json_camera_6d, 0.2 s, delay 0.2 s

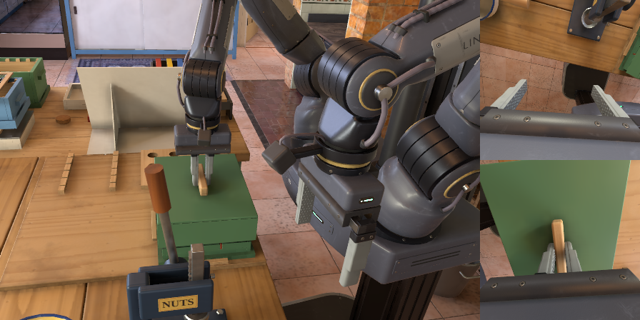R -83 40 918, -6 86 50, -98 4 -20, 16. L 110 107 553, -6 86 50, -33 -49 81, 110. Base. Camera 631, 6 -86 -50
{"right": {"position": [-0.083, 0.040, 0.918], "rotation": [0.194, 0.502, -0.843, -0.979, 0.045, -0.198], "gripper": 0.016}, "left": {"position": [0.110, 0.107, 0.553], "rotation": [-0.942, 0.118, -0.315, -0.331, -0.491, 0.806], "gripper": 0.110}, "base": [0.000, 0.000, 0.000]}

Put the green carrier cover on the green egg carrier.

{"right": {"position": [-0.083, 0.046, 0.919], "rotation": [0.194, 0.502, -0.843, -0.979, 0.045, -0.198], "gripper": 0.000}, "left": {"position": [0.110, 0.107, 0.553], "rotation": [-0.942, 0.117, -0.316, -0.331, -0.490, 0.806], "gripper": 0.110}, "base": [0.000, 0.000, 0.000]}
